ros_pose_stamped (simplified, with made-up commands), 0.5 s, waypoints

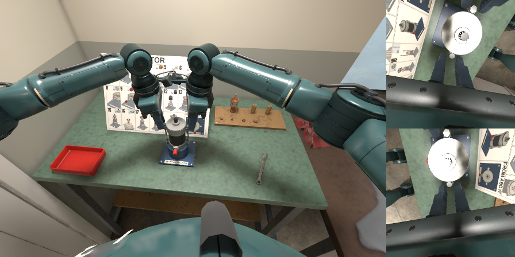R 509 57 1005, -3 15 -99, 98 17 -1, 15. L 507 153 1004, 3 -15 -99, -98 -17 0, 19. Base. Head 6 46. Camera 110 8 1398, 69 7 -72, 11 -99 0
right_pose: {position: {x: 0.5095, y: 0.0569, z: 1.0051}, orientation: {x: -0.641, y: -0.764, z: -0.046, w: 0.062}}
right_gripper: {position: 0.0154}
left_pose: {position: {x: 0.5065, y: 0.1532, z: 1.0038}, orientation: {x: 0.764, y: -0.641, z: 0.058, w: 0.047}}
left_gripper: {position: 0.0188}
base: {forward: 0.0000, left: 0.0000, turn_left: 0.000}
head: {pan: 0.106, tilt: 0.799}

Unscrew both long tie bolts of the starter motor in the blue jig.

right_pose: {position: {x: 0.5044, y: 0.0574, z: 1.0052}, orientation: {x: -0.799, y: -0.597, z: -0.059, w: 0.046}}
right_gripper: {position: 0.0070}
left_pose: {position: {x: 0.5113, y: 0.1521, z: 1.0042}, orientation: {x: 0.595, y: -0.800, z: 0.047, w: 0.064}}
left_gripper: {position: 0.0106}
head: {pan: 0.105, tilt: 0.796}
